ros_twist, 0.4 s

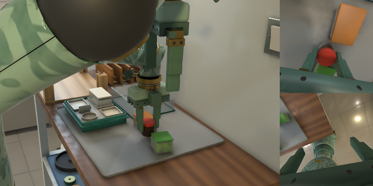R 441 -140 322, 0 0 -100, 0 -100 0, 110. L 515 169 54, 0 -1 -100, 98 22 0, 41. Base. Camera 265 -656 503, 24 89 -38, 97 -26 1

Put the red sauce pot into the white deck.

right_twist: {linear: {x: 0.000, y: 0.000, z: 0.000}, angular: {x: 0.00, y: 0.00, z: 0.00}}
right_gripper: {position: 0.110}
left_twist: {linear: {x: -0.079, y: 0.065, z: 0.133}, angular: {x: 0.00, y: 0.00, z: 0.00}}
left_gripper: {position: 0.039}
cmd_vel: {linear: {x: 0.000, y: 0.000}, angular: {z: 0.000}}
